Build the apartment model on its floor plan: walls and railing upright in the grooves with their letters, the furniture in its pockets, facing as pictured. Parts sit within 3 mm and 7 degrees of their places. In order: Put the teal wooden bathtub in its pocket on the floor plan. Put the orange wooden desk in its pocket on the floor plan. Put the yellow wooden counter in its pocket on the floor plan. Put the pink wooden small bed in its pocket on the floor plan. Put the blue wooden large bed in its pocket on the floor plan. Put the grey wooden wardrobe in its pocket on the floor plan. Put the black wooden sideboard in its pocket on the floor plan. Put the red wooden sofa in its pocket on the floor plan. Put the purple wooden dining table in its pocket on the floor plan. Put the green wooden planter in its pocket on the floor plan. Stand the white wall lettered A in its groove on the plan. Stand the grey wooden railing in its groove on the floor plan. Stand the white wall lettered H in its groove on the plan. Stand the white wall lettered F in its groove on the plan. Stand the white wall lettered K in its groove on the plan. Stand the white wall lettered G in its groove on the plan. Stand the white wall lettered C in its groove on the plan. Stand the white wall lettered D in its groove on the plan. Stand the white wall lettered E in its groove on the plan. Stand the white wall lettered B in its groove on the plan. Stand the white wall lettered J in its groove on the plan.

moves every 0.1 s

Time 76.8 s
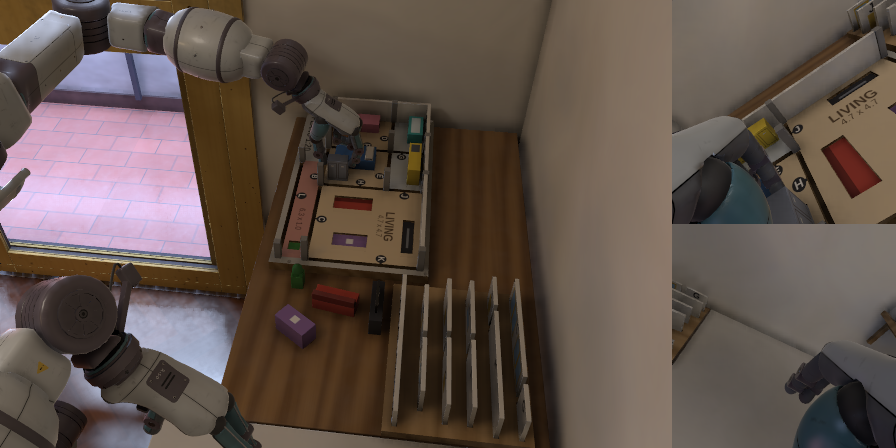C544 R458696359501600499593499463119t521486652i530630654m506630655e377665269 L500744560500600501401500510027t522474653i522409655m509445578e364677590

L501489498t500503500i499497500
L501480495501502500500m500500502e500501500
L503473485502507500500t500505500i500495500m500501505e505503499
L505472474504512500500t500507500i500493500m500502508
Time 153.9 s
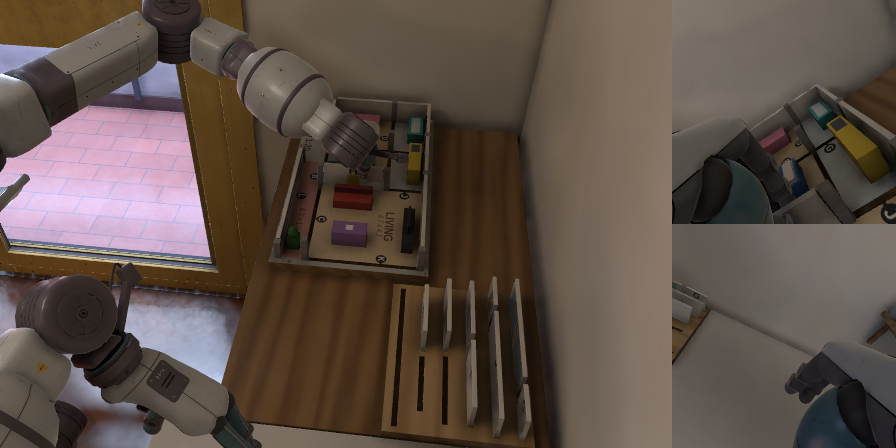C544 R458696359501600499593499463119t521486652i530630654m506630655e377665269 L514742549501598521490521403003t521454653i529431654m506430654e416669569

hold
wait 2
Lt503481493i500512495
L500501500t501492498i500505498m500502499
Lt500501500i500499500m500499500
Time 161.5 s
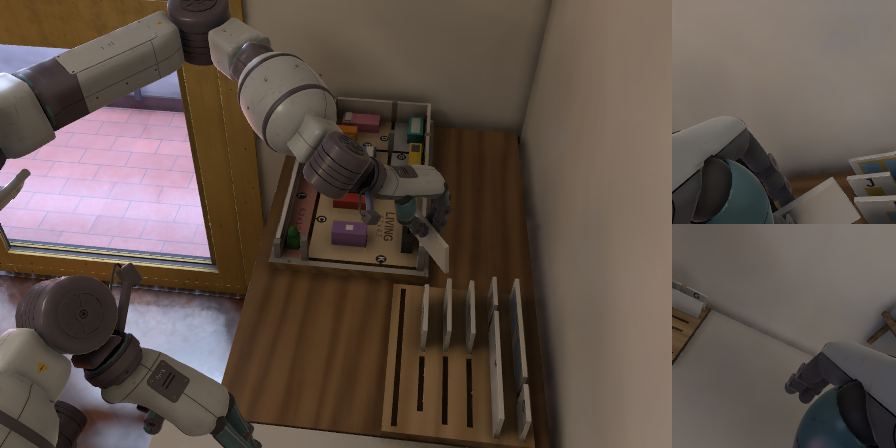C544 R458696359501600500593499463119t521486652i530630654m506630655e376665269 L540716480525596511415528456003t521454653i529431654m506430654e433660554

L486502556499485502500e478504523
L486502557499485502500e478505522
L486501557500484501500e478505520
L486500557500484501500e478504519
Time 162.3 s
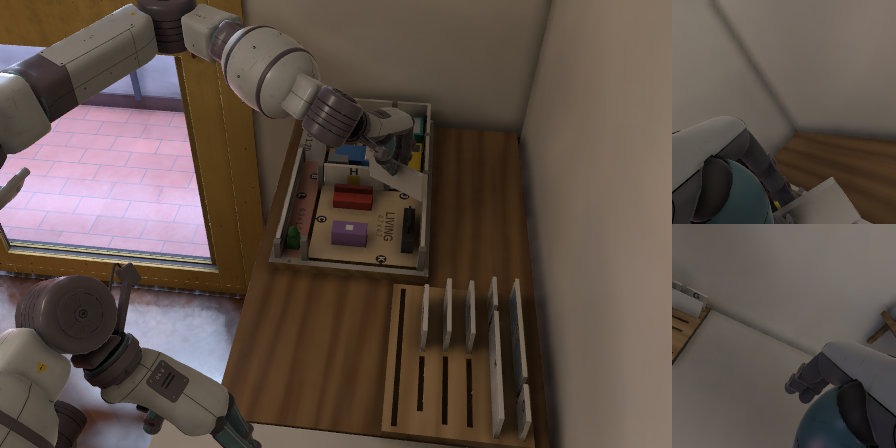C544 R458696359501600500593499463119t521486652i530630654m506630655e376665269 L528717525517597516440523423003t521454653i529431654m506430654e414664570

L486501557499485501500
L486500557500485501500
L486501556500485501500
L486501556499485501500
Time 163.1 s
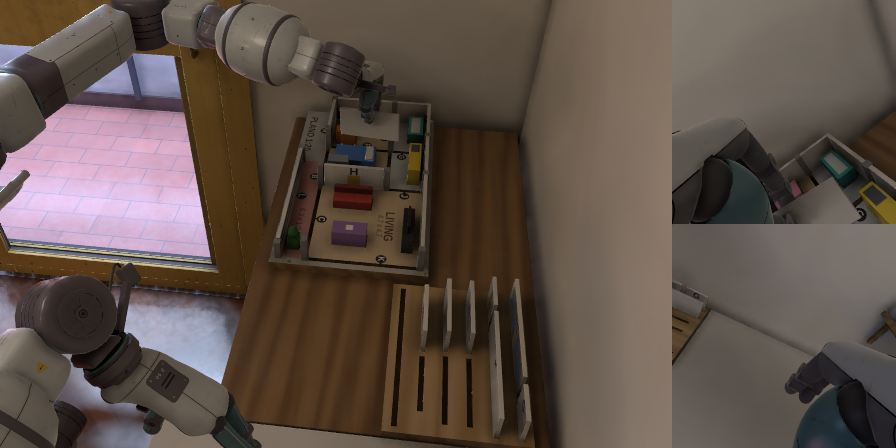C544 R458696359501600499593499463119t521486652i530630654m506630655e376665269 L517718571508598517477518404003t521454653i529431654m506430654e399668579

L489506544500488500500
L492507531500492500500
L496506517500495500500
hold
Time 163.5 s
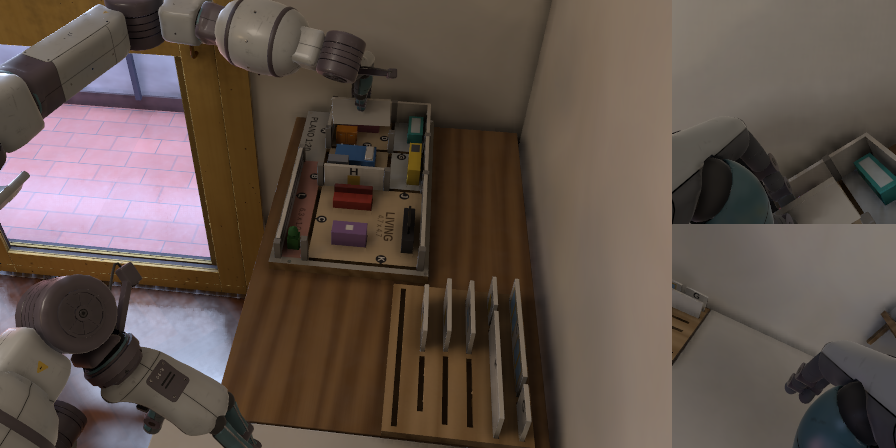C544 R458696359501600499593499463119t521486652i530630654m506630655e376665269 L513721585506598517489517402003t521454653i529431654m506430654e396669581

hold
hold
L500500500
L500501500
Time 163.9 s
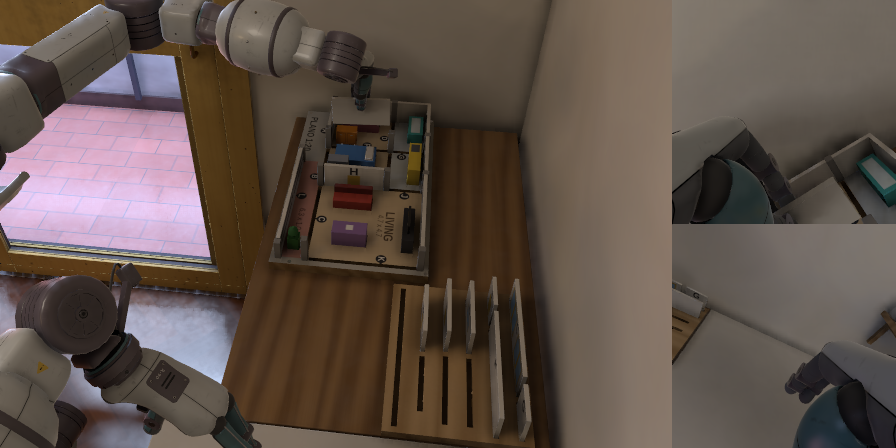C544 R458696358501600499593499463119t521486652i530630654m506630655e376665269 L513721585506598517490518402003t521454653i529431654m506430654e396669581

L500505500500500501500
L500508500
L500509500500500501500
L500507500
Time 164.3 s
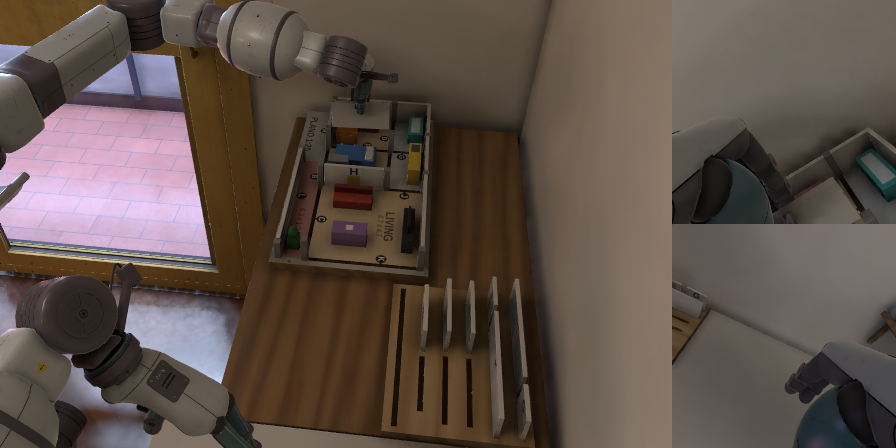C544 R458696359501600499593499463119t521486652i530630654m506630655e376665269 L513724585505598517490517402003t521454653i529431654m506430654e396669581

L499505500
L497503500
L498505501499500501500
L500508501
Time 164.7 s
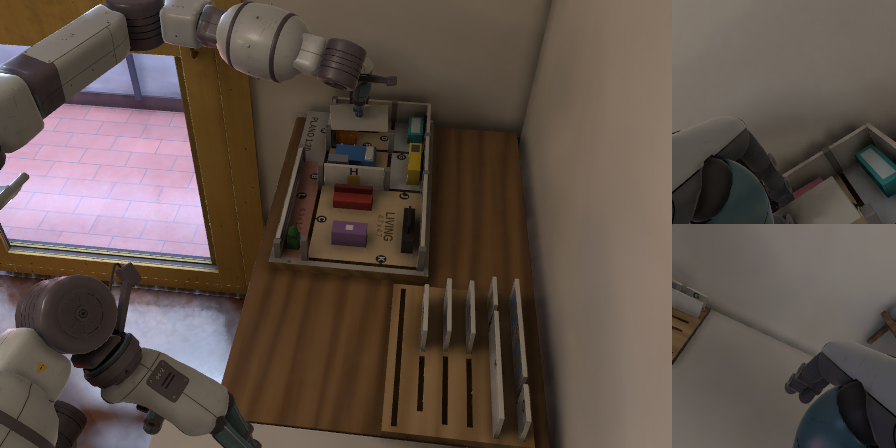C544 R458696358501600499593499463119t521486652i530630654m506630655e376665269 L512726585504599516490517402003t521454653i529431654m506430654e396669581

L502513502497500503500
L503518502495500503500
L503521503494500503500
L502521504493500502500
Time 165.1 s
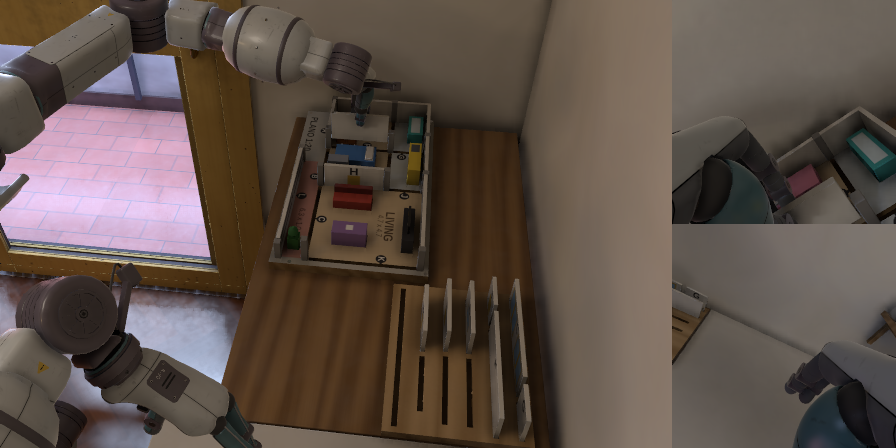C544 R458696359501600499593499463119t521486652i530630654m506630655e376665269 L513733586500599510489510401003t521454653i529431654m506430654e398669580

L501518504494500501500
L500515503495500500500
L499509502497500500500
hold
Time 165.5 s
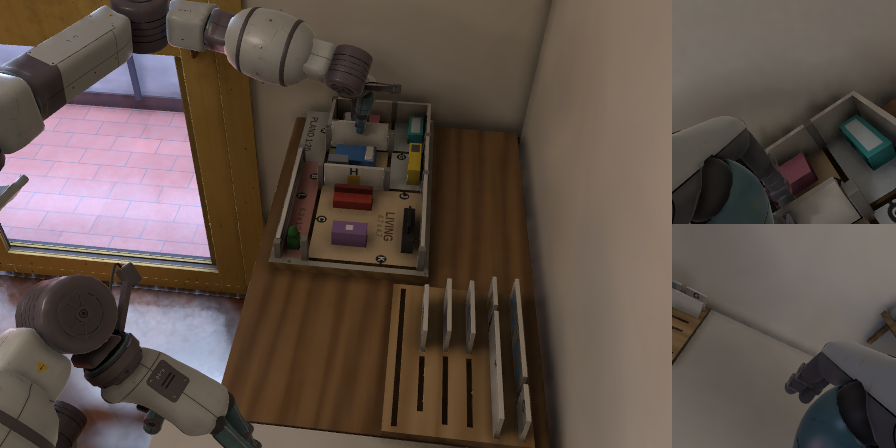C544 R458696359501600499593499463119t521486652i530630654m506630655e376665269 L513739587500600504489504401003t521454653i529431654m506430654e398670580

hold
hold
L500501499
L501502499499500500500
L501504499
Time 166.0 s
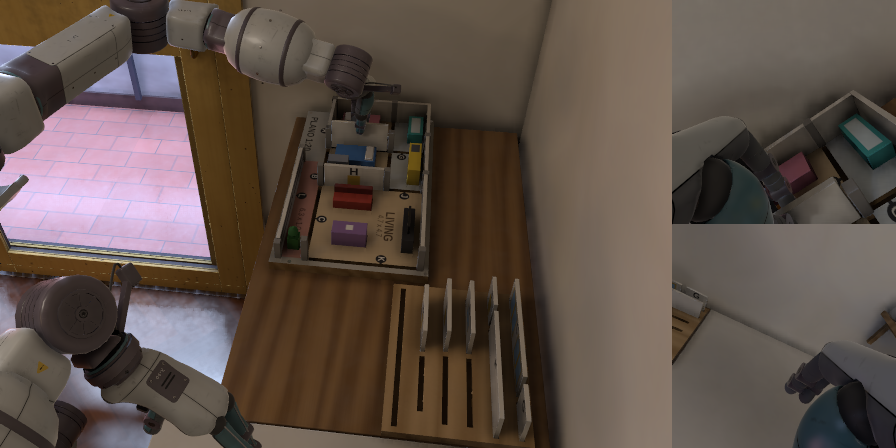C544 R458696358501600499593499463119t521486652i530630654m506630655e376665269 L513739586500600503489503401003t521454653i529431654m506430654e398670580

L500504500
L500503501
L500501503
L501501503501500500500
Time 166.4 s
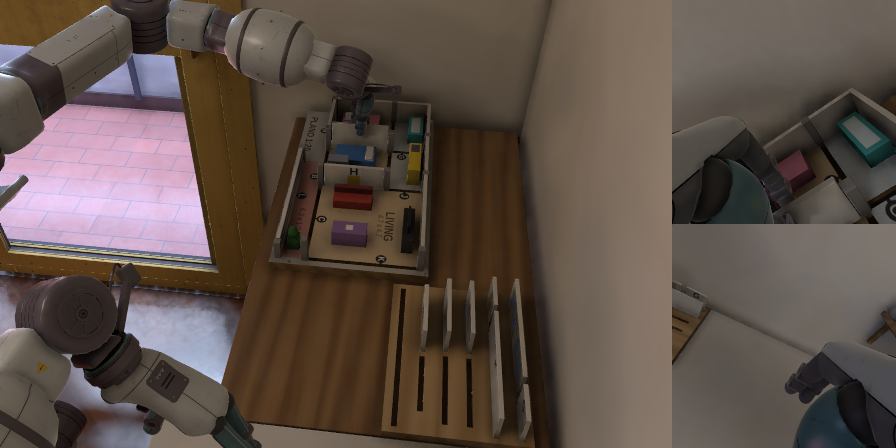C544 R458696358501600499593499463119t521486652i530630654m506630655e376665269 L513740587500600503489503401003t521454653i529431654m506430654e398670580

L500501501504500500500
L500501498507500499500
L500500495509500499500
L499501493509500499500
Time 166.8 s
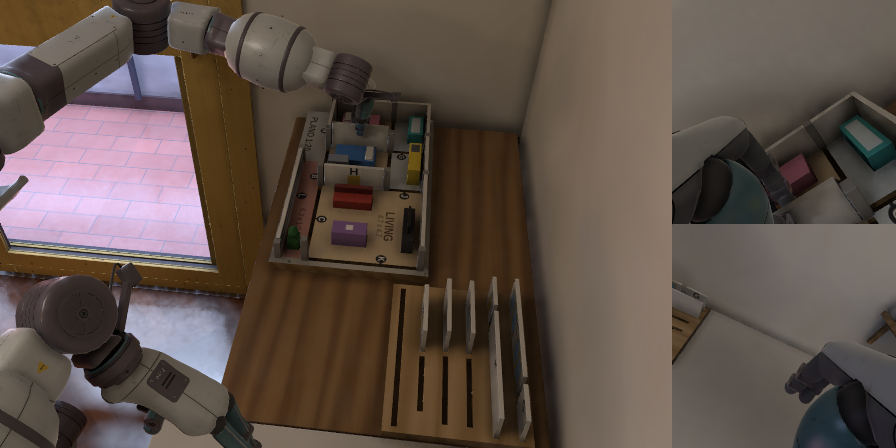C544 R458696359501600499593499463119t521486652i530630654m506630655e376665269 L513740587500599511489511401003t521454653i529431654m506430654e399670579

L499503494507500499500
L499505496
L500505498
L500504498499500501500
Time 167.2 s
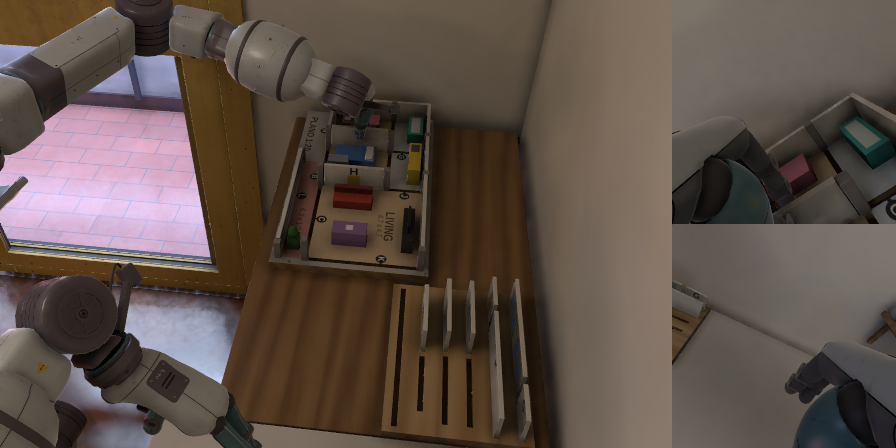C544 R458696359501600499593499463119t521486652i530630654m506630655e376665269 L513742585501599517489517402003t521454653i529431654m506430654e400670579

hold
Lt504478492i500514495
L500500500
hold
Lt503481493i499512495m501506497
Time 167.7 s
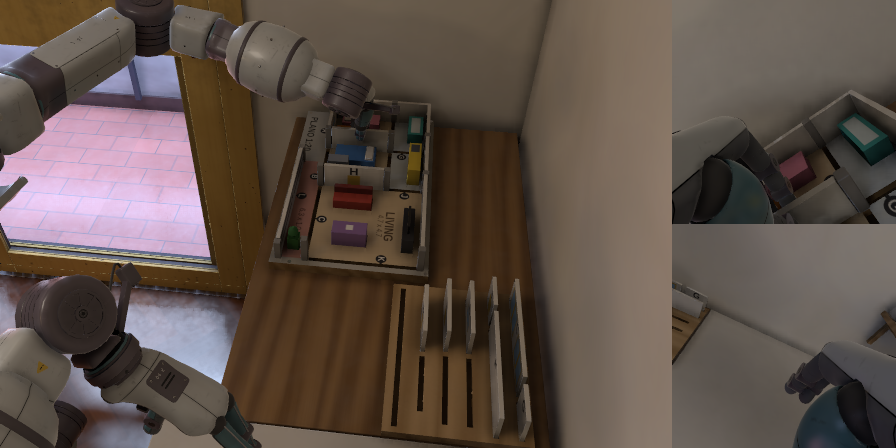C544 R458696359501600499593499463119t521486652i530630654m506630655e376665269 L513742585501599516489516402003t522454653i530432655m506430654e400670579

L500501500t501492498i499505498m500502499
Lt500501500i500499500m499500500
Lm500499500
Li500499500m500499500
L500500500t500500499m500499500
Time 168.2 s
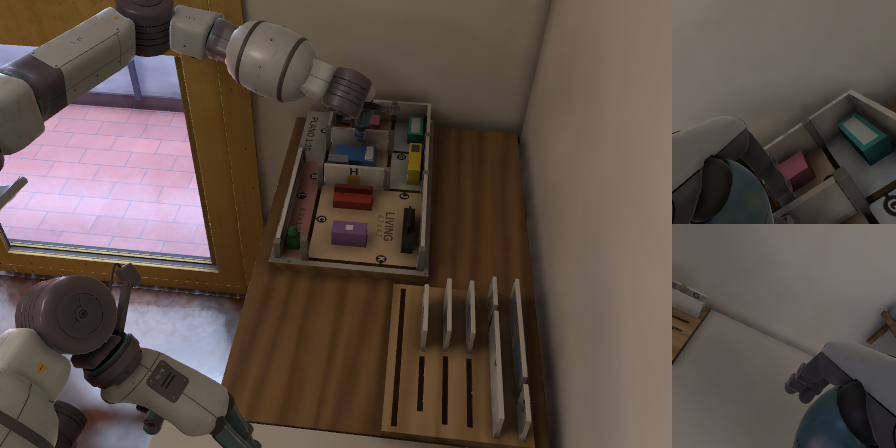C544 R458696358501600499593499463119t521486652i530630654m506630655e376665269 L513742585501599516489516402006t522456653i530430655m506429654e400670579

L500498500t500502500i500498500m500498500
L501491499t500506500i500493500m500494500
L501483497t500503500i500496500m500498500
L504475487500503499500t500503500i500496500m500497500
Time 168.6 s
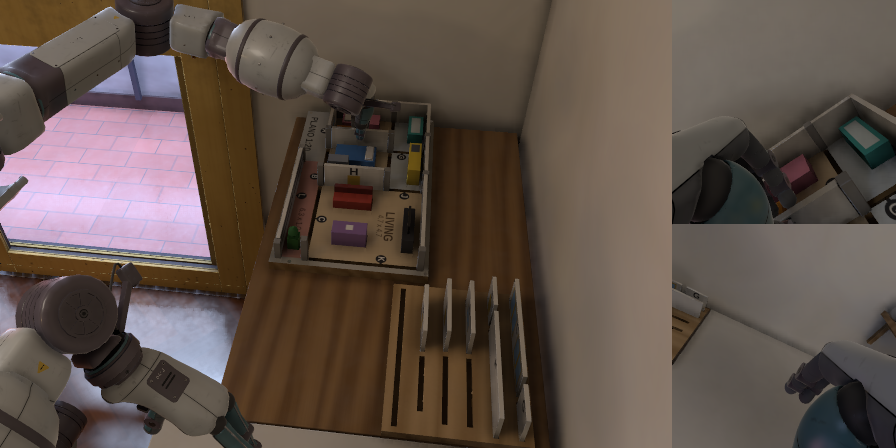C544 R458696359501600499593499463119t521486652i530630654m506630655e376665269 L513739584501599516489516402015t522460653i530424655m505425654e400670579

L508471476501507499500
L513473462501511500500
L516480453502513500500
L518489447502514500500
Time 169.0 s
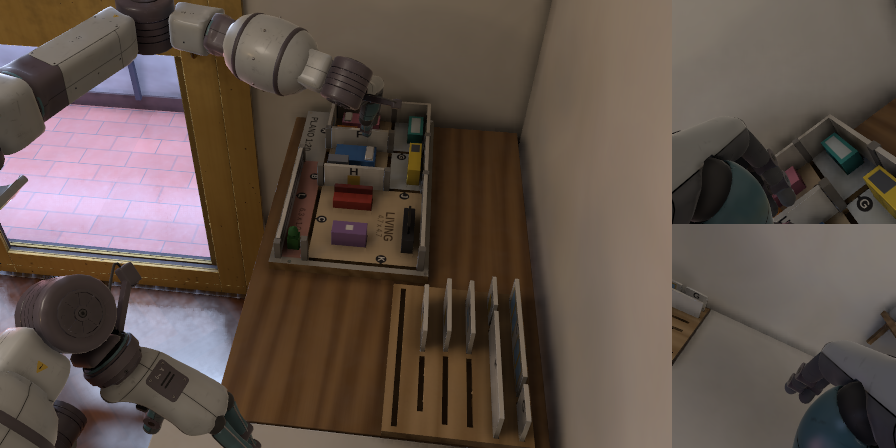C544 R458696359501600499593499463119t521486652i530630654m506630655e376665269 L518729571504598517476518404017t522461653i530423655m505424654e402669578

L517495445501515500500
L517498444501515500500e519496490
L517500446501515499500
L518500445501516499500
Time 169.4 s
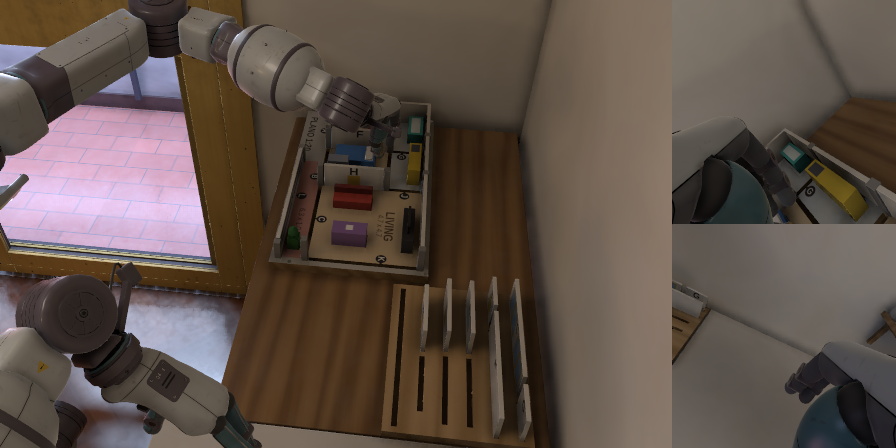C544 R458696359501600499593499463119t521486652i530630654m506630655e376665269 L525727549508598519457520412017t522461653i530423655m505424654e410668573

L517503445501516499500
L518502445501515499500
L518502446500515499500e521498485
L518501445500515499500e521498484
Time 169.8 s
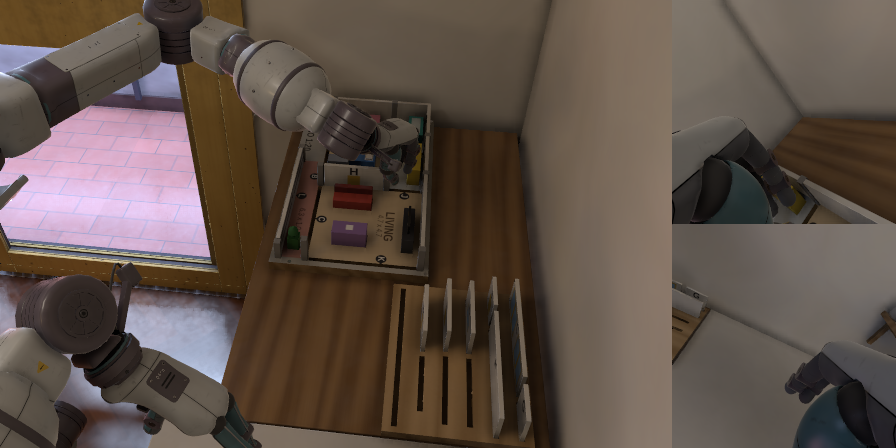C544 R458696359501600499593499463119t521486652i530630654m506630655e376665269 L533728527513597518440522423017t522461653i530423655m505424654e419669567

L517501446501515498500e522497483
L517503445501516498500
L518502446500516499500
L518500446500515499500
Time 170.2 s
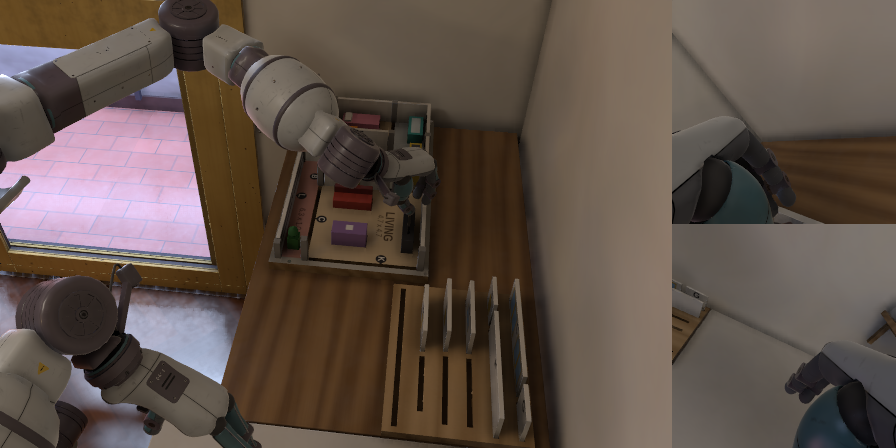C544 R458696358501600499593499463119t521486652i530630654m506630655e377665269 L540728505518597516425525438017t522461653i530423655m505424654e428668560

L517502447500515499500
L517502446500516498500e521499478
L518501445500516498500e520498478
L518501445500515498500e520499477
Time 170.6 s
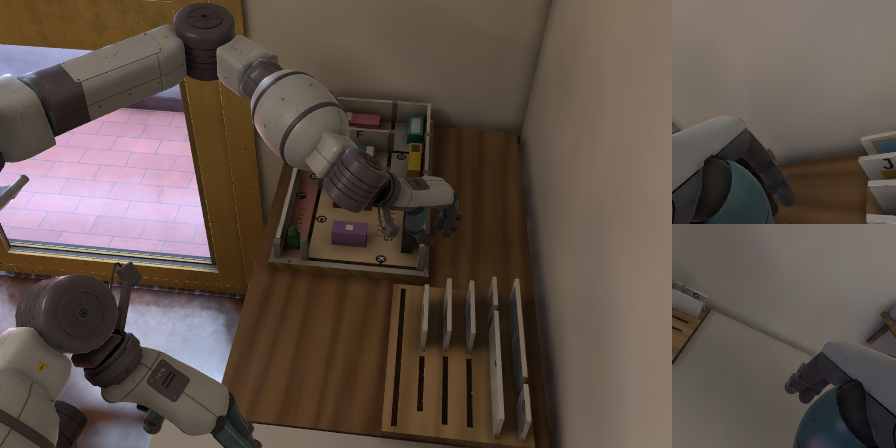C544 R458696359501600499593499463119t521486652i530630654m506630655e376664270 L548728483523596513414526456017t522461653i530423655m505424654e437668551

L517504446500515498500e520502476
L518502446500515498500e519501476
L518502446500516498500e520501473
L518502447500516498500e518502474
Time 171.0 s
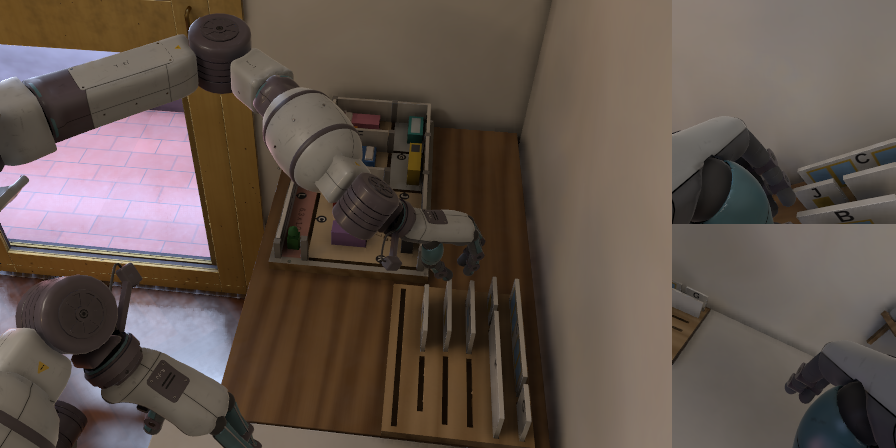C544 R458696359501600499593499463119t521486652i530630654m506630655e377665270 L555730461527596509407528475017t522461653i530423655m505424654e445668540

L518502447500516498500e518502472
L518502447500515498500e517503472
L518503446499515498500e518503469
L517505449499515498500e515504472
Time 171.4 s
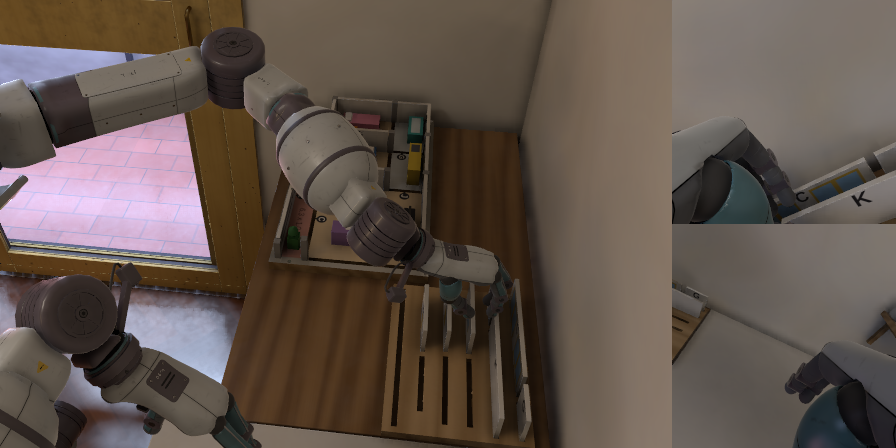C544 R458696359501600499593499463119t521486652i530630654m506630655e376665269 L562730439530595503405530495017t522461653i530423655m505424654e452669528

L517505453499514498500e514504472
L513506464499511498500e511505477
L508508475499507499500
L504506489
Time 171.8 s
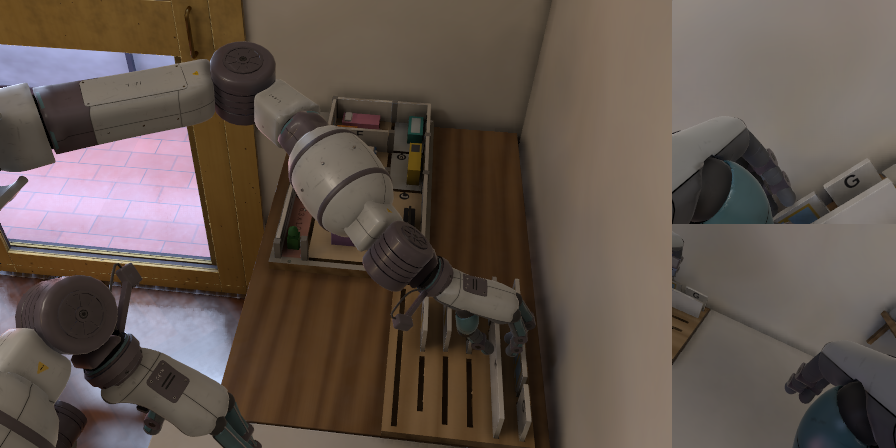C544 R458696358501600499593499463119t521486652i530630654m506630655e376665269 L568733423532595498406532510017t522461653i530423655m505424654e457670519

L502503497
hold
hold
L500500500500501500500
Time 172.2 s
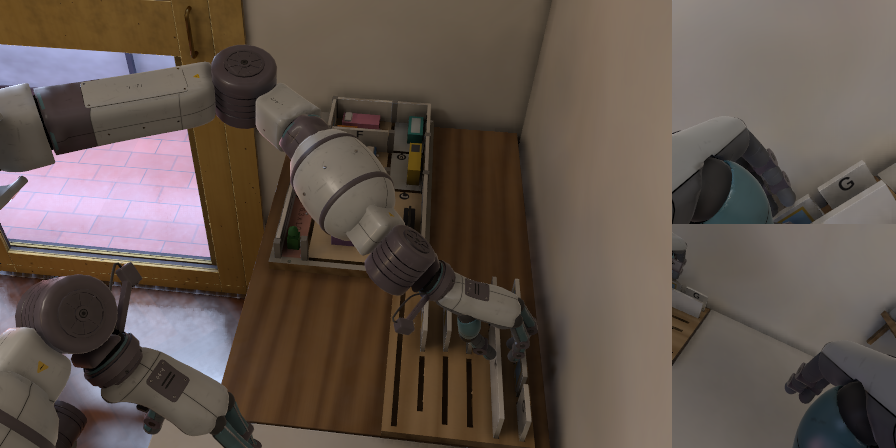C544 R458696359501600499593499463119t521486652i530630654m506630655e376665269 L568733422532595498406532510017t522461653i530423655m505424654e457671518

hold
hold
L500505501500500499500
L499511502
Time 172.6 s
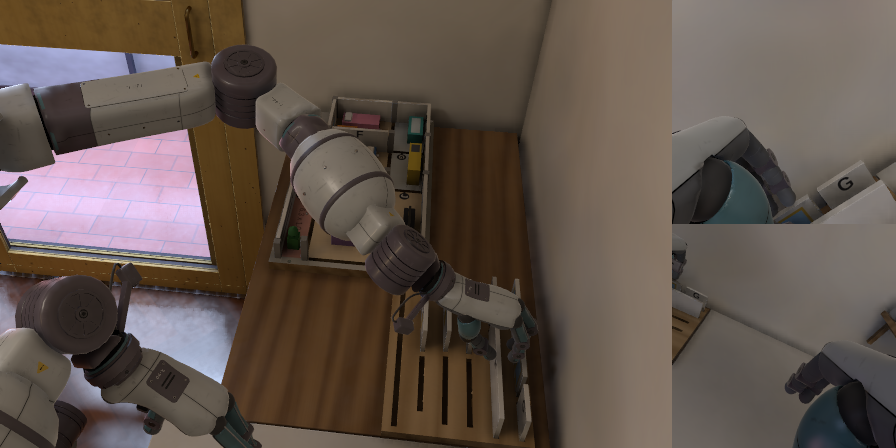C544 R458696358501600499593499463119t521486652i530630654m506630655e376665269 L568734422532595497406532511017t522461653i530423655m505424654e457671518

L499518502
L500520501t500500501i500502500m500501501
L500518500t500496501i500506500m500505501e500507499
L500513500t500496500m500505500e500504499
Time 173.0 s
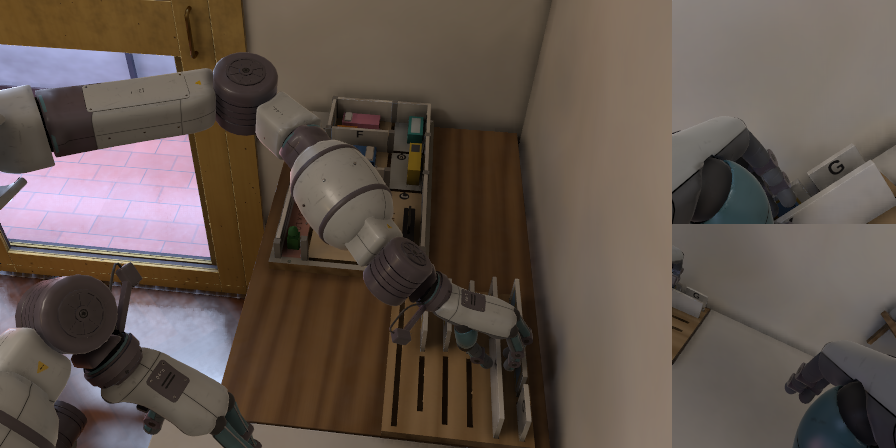C544 R458696359501600499593499463119t521486652i530630654m506630655e376665269 L568741422533594497406533511015t522460654i530425655m505425655e457675518

L500507500t500494500i500506500m500506500e501502498
Lt500494500i500506500m500506500e500501499
Lt500498500i500506500m500506500
Lt500496498i500504498m501502498
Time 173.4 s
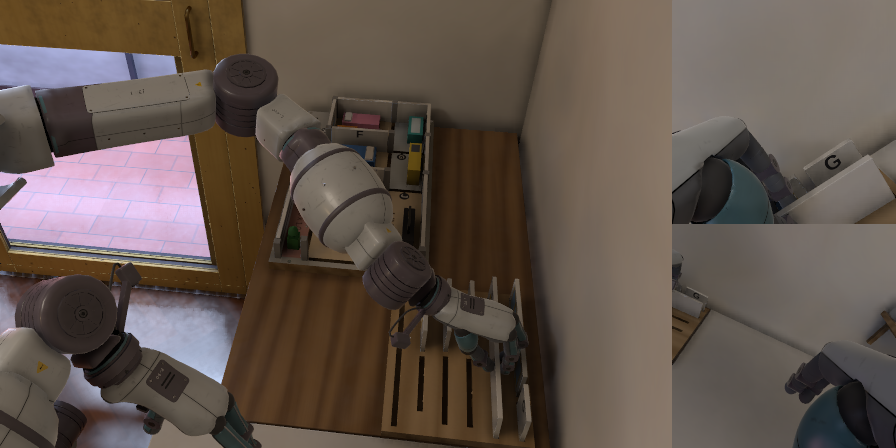C544 R458696359501600499593499463119t521486652i530630654m506630655e376664269 L568743422533594497406533511006t522457654i530431656m505431656e457675518

Lt501486495i499508496m501504497
L500499500t502476491i499512494m501505496
L500492500t502476491i499514494m500507496
L500485500
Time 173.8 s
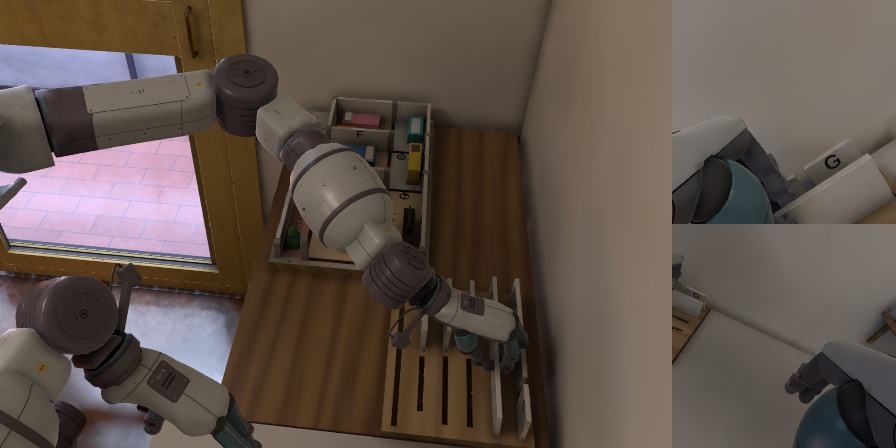C544 R458696358501600499593499463119t521486652i530630654m506630655e376665269 L568742422533594497406533511003t521455653i530432654m506431654e457675518

L500480500
L500473501i500514494e499488504
L500463501500499500500m501507497e499482504
L497458504499496500500e497479507
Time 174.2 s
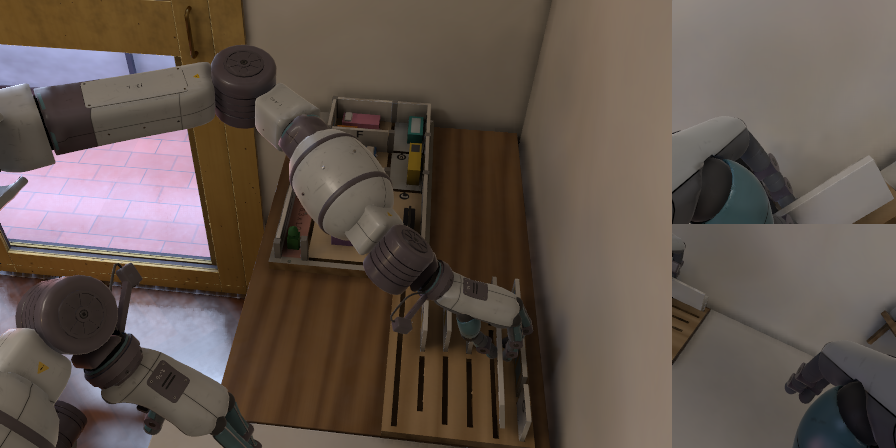C544 R458696359501600499593499463119t521486652i530630654m506630655e376665269 L568732423533594498406533511003t521455653i530433654m506432654e457671519

L490462510500492501500e497482507
L484471518500487502500e495485510
L480479522500483503500e496488508
L479486525500481504500e495491509
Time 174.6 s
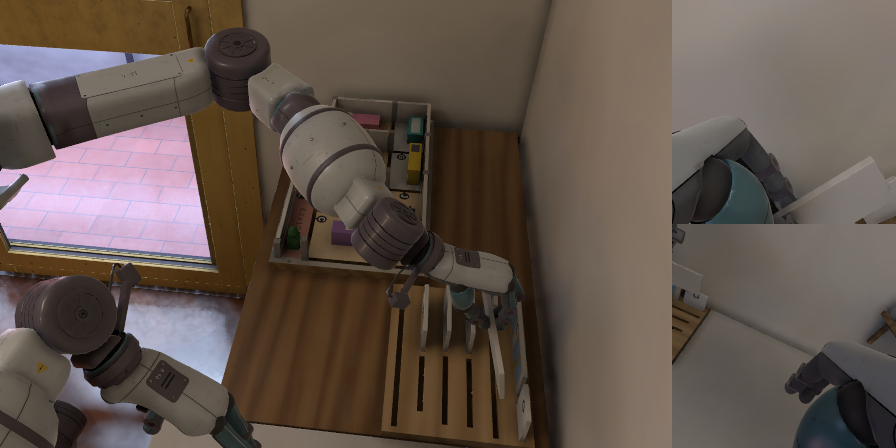C544 R458696359501600500593499463119t521486652i530630654m506630655e376665269 L562719429531595501405531495003t521455653i530433654m506431654e455664523

L477492526500480504500e497495506
L477496526500480504500e496495507
L477499526500480504500e497495505
L478499527500480504500
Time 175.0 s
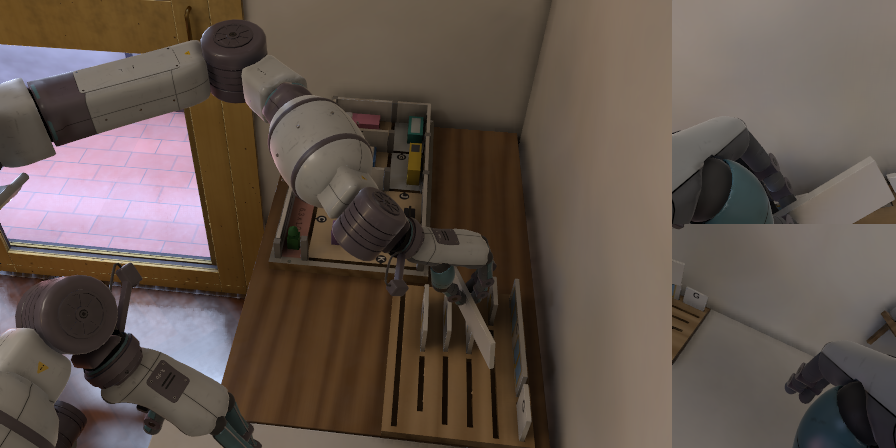C544 R458696358501600499593499463119t521486652i530630654m506630655e376664269 L553716439525596507408526470003t521455653i530433654m506431654e453662526

L477502527499480504500
L477503527499480504500
L477502527499480504500t504477491i499513495
L477503527499480504500e497500506
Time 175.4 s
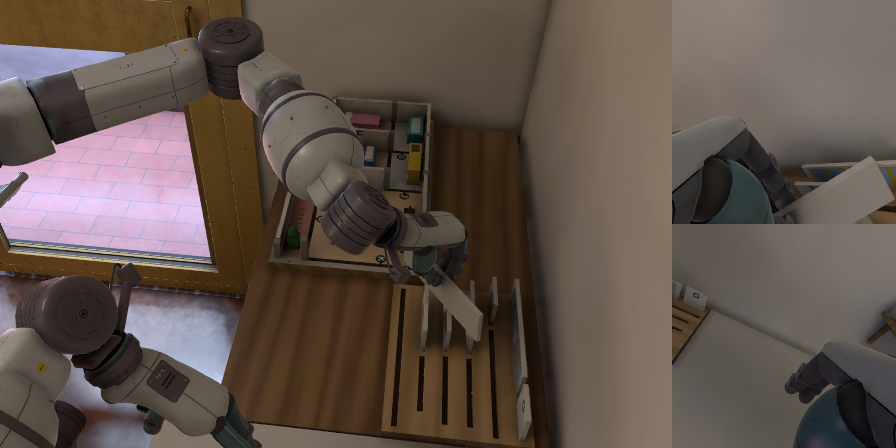C544 R458696359501600499593499463119t521486652i530630654m506630655e376664269 L543717450518598511419521446003t521455653i530433654m506431654e452663529

L477503527498480504500e496498507
L477503527498480504500
L477502527498480503500
L476506528498480503500
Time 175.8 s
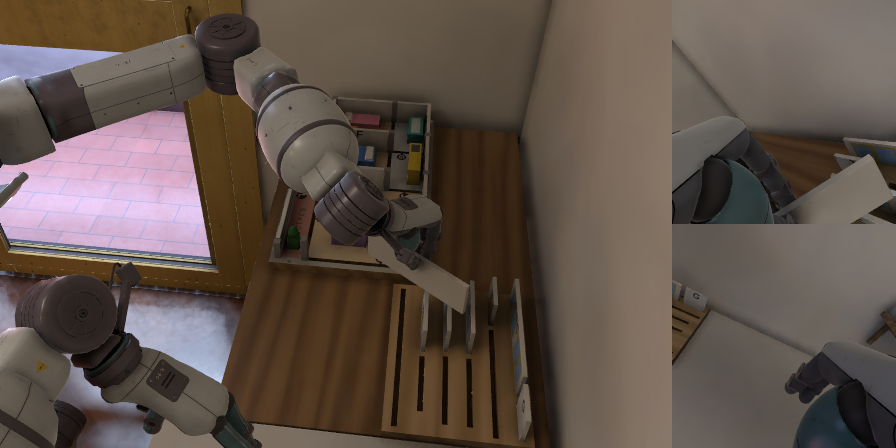C544 R458696358501600499593499463119t521486652i530630654m506630655e376664269 L534718461511599511435516425003t522455653i530432654m506431654e450663533

L477506528498480503500
L477507528498480503500e494499510
L477509528498480503500e492489512
L477510528497480503500e492484511
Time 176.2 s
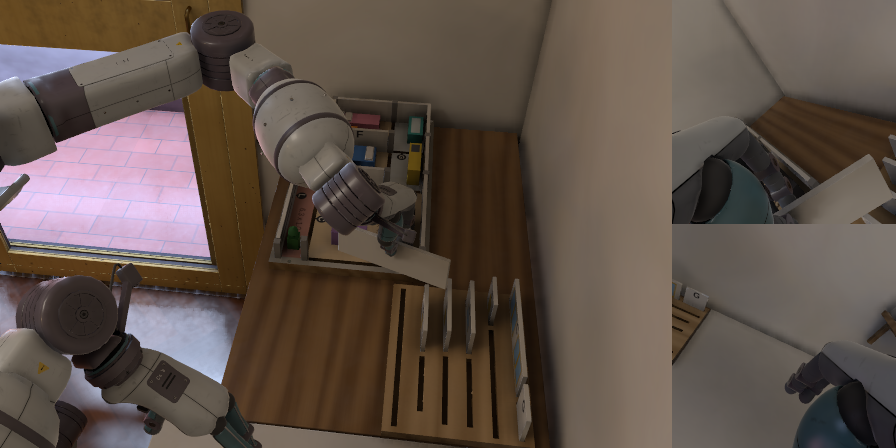C544 R458697359500600500593499463119t521486652i530630654m506630655e377665269 L524721472506599509457511410003t522455653i530432654m506431654e447663538

L477512528497480502500e490483513
L477520528497481502500e491487512
L479526525497483502500e492491511
L484529519498487502500e495499507
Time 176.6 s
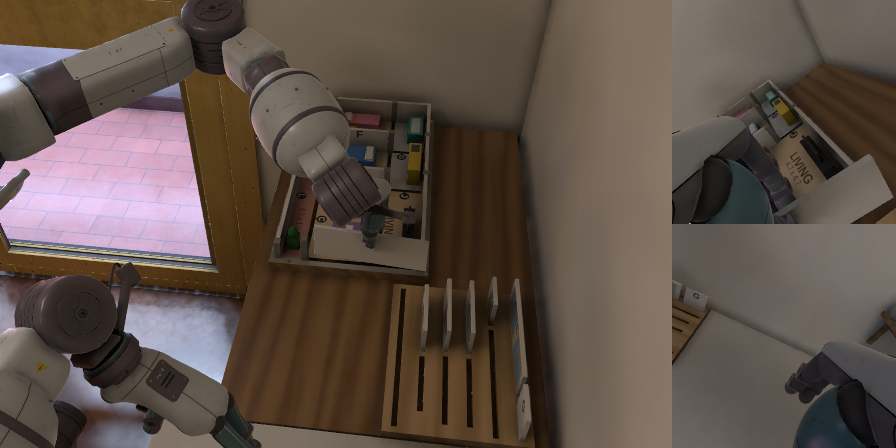C544 R458696359501600499593499463119t521486652i530630654m506630655e376665269 L515728482502600505481506402003t522455653i530432654m506431654e443658543

L491526511499492501500e499504502
L496518504
hold
hold
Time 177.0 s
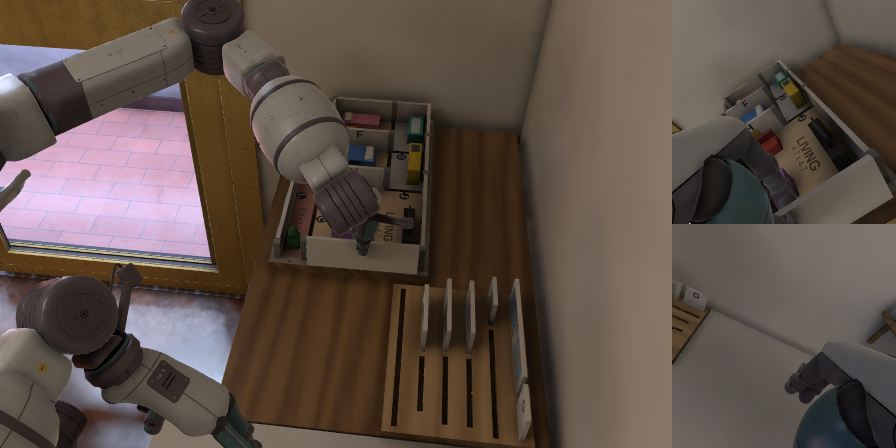C544 R458696358501600499593499463119t521486652i530630654m506630655e376665269 L513736485501600505488505401003t522455653i530432654m506431654e442659544

hold
L500500500
hold
L501501502499500501500
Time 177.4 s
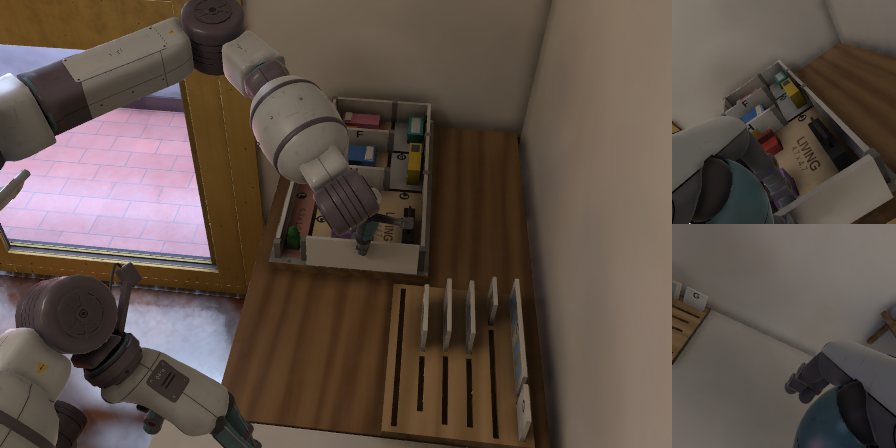C544 R458696359501600499593499463119t521486652i530630654m506630655e376665269 L512736485501600505488505401003t522455653i530432654m506431654e442659544

L501502505497500501500
L501505506497500501500
L501507505498501501500
L501505504499502500500
